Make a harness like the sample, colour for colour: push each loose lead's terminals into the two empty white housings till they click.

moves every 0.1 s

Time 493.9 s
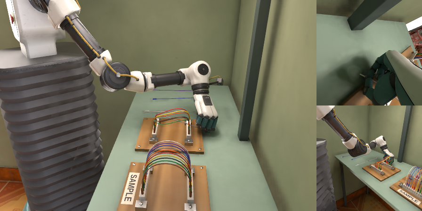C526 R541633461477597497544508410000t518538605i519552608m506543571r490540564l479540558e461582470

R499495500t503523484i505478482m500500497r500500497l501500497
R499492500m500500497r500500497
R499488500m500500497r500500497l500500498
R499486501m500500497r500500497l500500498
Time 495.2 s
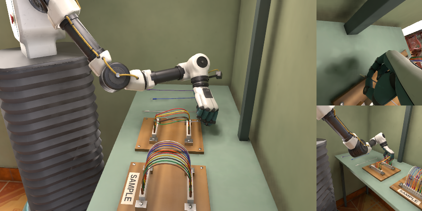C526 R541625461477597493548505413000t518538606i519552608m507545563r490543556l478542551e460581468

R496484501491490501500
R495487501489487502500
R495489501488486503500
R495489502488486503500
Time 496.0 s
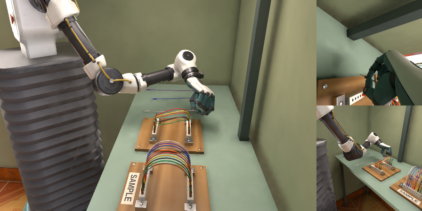C526 R537616461480585452577484439000t518538606i519552609m507545562r490543556l478542551e453587471

R492487503486488504500
R491489503485489505500
R491491502485489506500
R492495500486489508500
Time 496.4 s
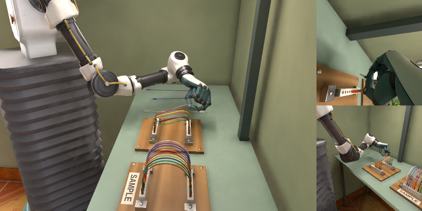C526 R534612461483572433588480456000t518538606i519552609m507545562r490543556l478542551e449590472

R492498499486490509500
R492500498486490509500
R491502497486490510500t503522485i505478480
R491502498487491510500
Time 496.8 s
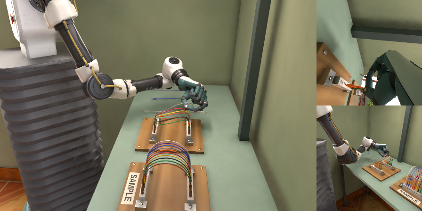C526 R531612460485555418595485473000t518538606i519552609m507545562r490543556l478542551e444592472

R491502498487491511500
R493501499487491510500
R493502498487492510500
R494504498489493508500
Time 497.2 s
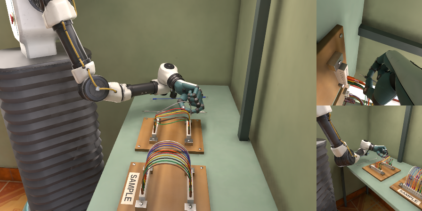C526 R529613458488537408599496486000t517538606i519552609m507545562r490543556l478542551e440593472

R494507497491495506500
R495510497494497504500
R497510496497498502500
R499509497499499501500
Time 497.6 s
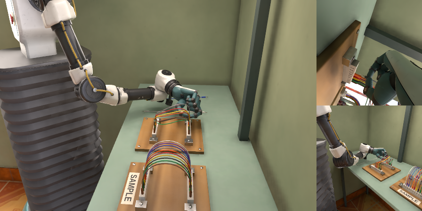C526 R527617457491529405600500490000t517538606i519552609m507545562r490543556l478542551e437594471

R499506498
R499503500
hold
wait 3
R499500501
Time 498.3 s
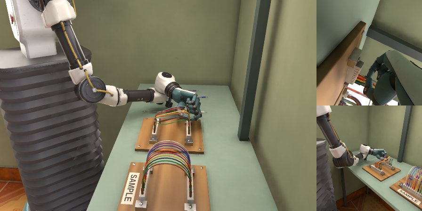C526 R527618456491529405600500490000t517538606i519552609m507545562r490543556l478542551e437594471

R499502501
R499502501
R499501501
R499501501
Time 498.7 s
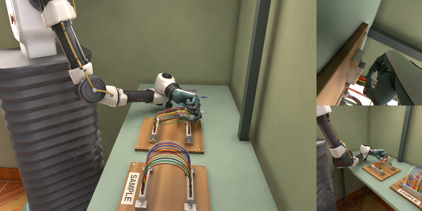C526 R527620457491529405600500490000t517538606i519552609m507545562r490543556l478542551e437594472

hold
hold
hold
hold
R500501501502500500500
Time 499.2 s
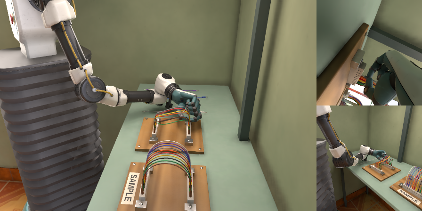C526 R527620457491530405600500490000t517538606i519552609m507545562r490543556l478542551e437594472

R501503502504500499500
R500505502504500499500
R500506502503500500500i506477479
hold
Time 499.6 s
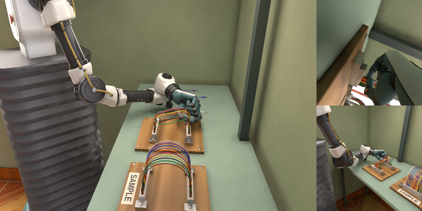C526 R527621457491534406600500490000t515539605i519552609m507545562r490543556l478542551e437594471

hold
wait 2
Rt506520487i506478481
R500501501t503510494i503488491
R500500501t500499500i500500501
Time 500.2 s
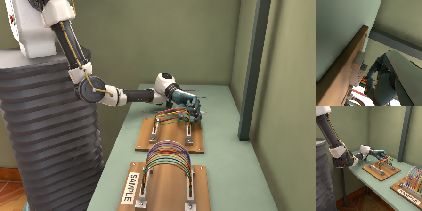C526 R528621457491534406600500490000t515538606i519552609m507545562r490543556l478542551e437594471

R500499501t500498500i500502500
R500498501t500496500i499505500
R499493500501500500500t501493501i499509499m500499503r500498502l500499502
R498487500502500499500t502494501i499507499m500498507r500499504l500499503
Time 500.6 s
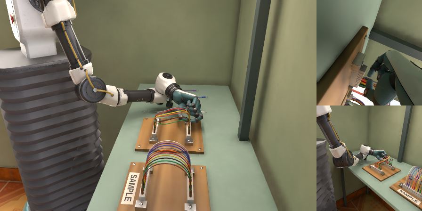C526 R528621457491535407600500490002t515534606i518557609m507545563r490543556l478542551e437594471

R497486500t502499500i500503499m500499508r500498507l500499503
R498488500t501502500m500499507l501498505
Rm500500505r500500504l501499503
R499496501m500500502r500500502l500500503
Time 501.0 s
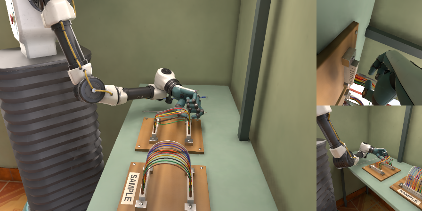C526 R527617457491536407600500490004t517533606i518561608m507543572r490541563l478540556e437594470

R499498501m500501502r500500502l500500502
hold
Rr500500502
Rt500504500i500495500r500499501l501499501
hold
